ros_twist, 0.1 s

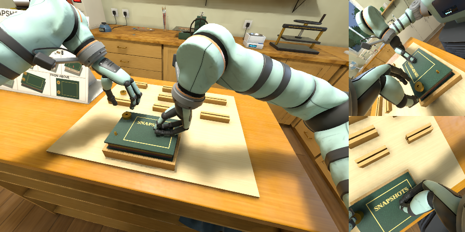R 492 -31 78, 12 78 -62, -9 -61 -79, 0, tips 13 34 104, 20 41 105, 4 37 103. L 569 57 109, -1 0 -100, 27 96 0, 36, tips 12 -15 104, 19 -63 106, 5 -64 106. Base. Head -10 23. Camera 255 -16 334, 73 -16 -66, -17 -98 6

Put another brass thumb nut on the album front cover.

right_twist: {linear: {x: 0.000, y: 0.000, z: 0.000}, angular: {x: 0.00, y: 0.00, z: 0.00}}
right_gripper: {position: 0.000}
right_thumb: {thumb_x: 0.000, thumb_y: 0.000, thumb_z: 0.000}
right_index: {index_x: 0.000, index_y: 0.000, index_z: 0.000}
right_middle: {middle_x: 0.000, middle_y: 0.000, middle_z: 0.000}
left_twist: {linear: {x: 0.102, y: 0.016, z: 0.000}, angular: {x: 0.00, y: 0.02, z: 0.72}}
left_gripper: {position: 0.037}
left_thumb: {thumb_x: 0.000, thumb_y: 0.000, thumb_z: 0.000}
left_index: {index_x: 0.000, index_y: 0.000, index_z: 0.000}
left_middle: {middle_x: 0.000, middle_y: 0.000, middle_z: 0.000}
cmd_vel: {linear: {x: 0.000, y: 0.000}, angular: {z: 0.00}}
head: {pan: 0.00, tilt: 0.00}
